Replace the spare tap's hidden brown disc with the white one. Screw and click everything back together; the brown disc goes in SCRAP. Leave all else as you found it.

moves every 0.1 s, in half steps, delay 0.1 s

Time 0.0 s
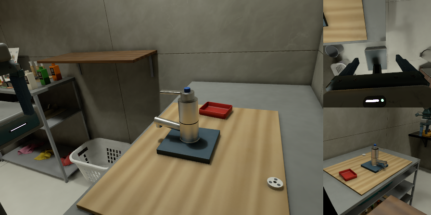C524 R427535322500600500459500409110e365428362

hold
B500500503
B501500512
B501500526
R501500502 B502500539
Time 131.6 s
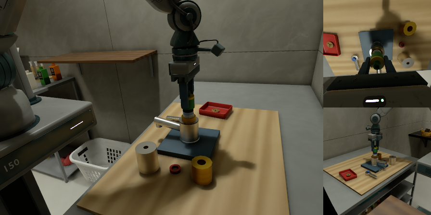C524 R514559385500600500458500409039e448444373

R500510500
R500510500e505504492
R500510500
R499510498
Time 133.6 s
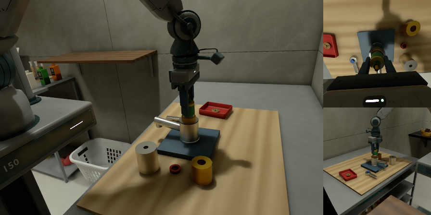C524 R514564385500600500458500409039e451446372

hold
hold
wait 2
R500502500
R499504498
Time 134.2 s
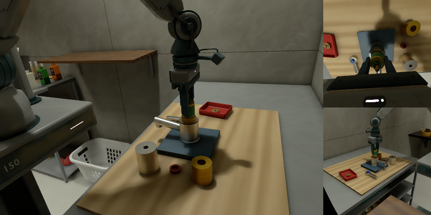C524 R514564385500600500458500409039e451446372

R499504498
hold
R500500500
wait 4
R500500500
R500502500
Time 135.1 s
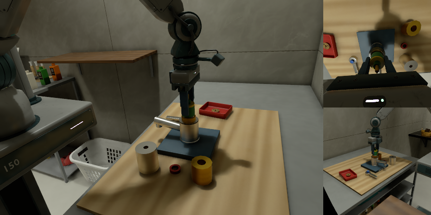C524 R514565385500600500458500409039e451447372

R500506500
R500508500
R500510500
R500510500
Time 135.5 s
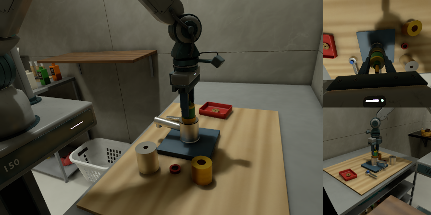C524 R514566385500600500458500409039e452447372

R500500500
hold
hold
hold
hold
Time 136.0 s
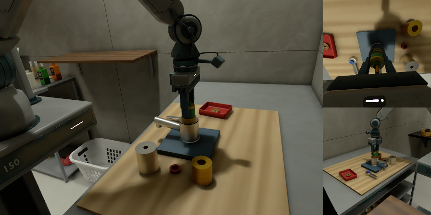C524 R514566386500600500458500409039e452447372

hold
R499500498500500500512
hold
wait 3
R500490500
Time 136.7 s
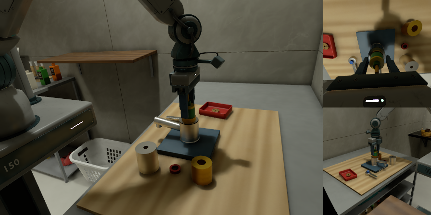C524 R514566385500600500458500409051e452447372

R500476500
R500454500
R500436500
R500424496
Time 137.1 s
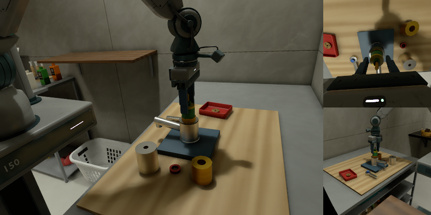C524 R514561385500600500458500409051e449445372

R499420487
R501442462500504500500
R506478431500510500516
R506512413500512500500
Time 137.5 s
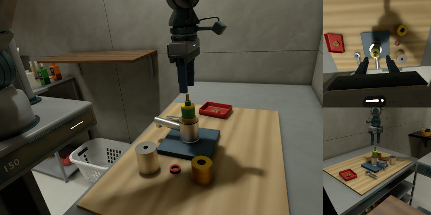C524 R514546382500600500457500410051e441439370

R506532413500512500500
R506548420
R505562427
R504574432
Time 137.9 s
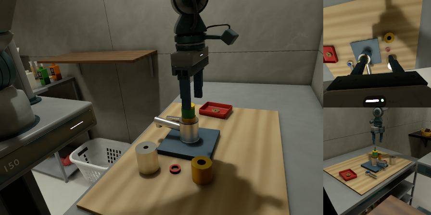C524 R515551363500600500450500413067e444441363

R503578435
R502574445
R503568461
R501554478
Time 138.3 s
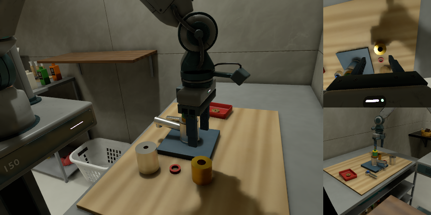C524 R516568350500600500450500413067e452449356

R499538491
R499522498
hold
hold
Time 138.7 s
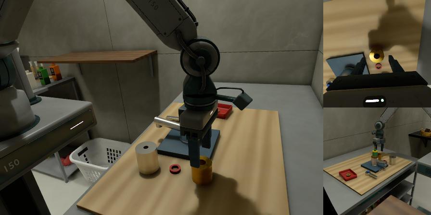C524 R516577347500600500450500413067e457454354

hold
hold
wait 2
R500510500
R500524500
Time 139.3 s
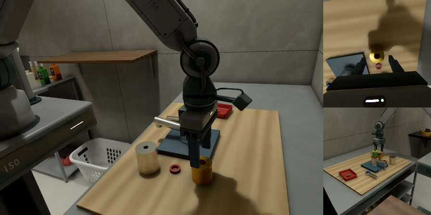C524 R516577347500600500450500413067e457454354

R500536500500502500500
R500542500
R500538500
R500530500
